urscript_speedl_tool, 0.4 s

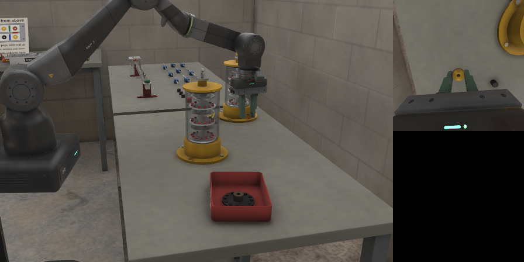R 168 397 1272, 0 100 0, -94 0 -34, 27. Base. Camera 475, 0 34 94, 100 0 0

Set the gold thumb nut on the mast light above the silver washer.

speedl(in_tool([0.009, 0.016, -0.217, 0.00, 0.00, 0.00]), a=5)
rq_move(212)
set_base([0.000, 0.000, 0.000])
